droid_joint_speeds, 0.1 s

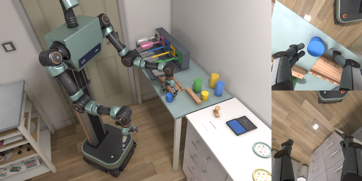R joints 17 1 86 1 -103 -90, 508 -247 931, 0 0 -100, 0 100 0, 126, tips 0 -75 146, 12 74 147, -12 74 147. L joints 30 1 64 1 -94 -13, 576 249 916, 0 0 -100, -98 21 0, 65, tips 0 41 146, 12 -41 147, -12 -41 147. Torso joints 873. Base. Camera 981 -817 1976, -41 62 -66, 88 47 -10

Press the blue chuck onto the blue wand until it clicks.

[0.00, 0.00, 0.00, 0.00, 0.00, 0.00, 0.00, 0.000, 0.000, 0.000, 0.000, 0.000, 0.000, 0.000, 0.000, 0.000, 0.05, 0.00, -0.31, 0.00, 0.25, 0.00, 0.55, 0.000, -0.015, -0.006, 0.000, 0.018, -0.006, 0.000, 0.018, 0.000, 0.000, 0.000, 0.000, 0.00]
